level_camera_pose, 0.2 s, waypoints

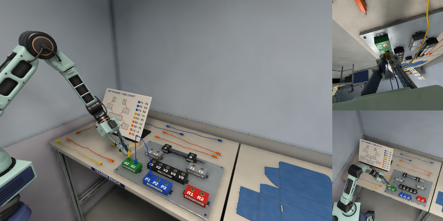R -196 517 675, 62 71 -35, 49 0 87, 14. Base. Camera 617, 1 39 92, 100 -2 0
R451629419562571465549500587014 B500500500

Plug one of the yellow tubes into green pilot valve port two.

R452630419566570472549489587007
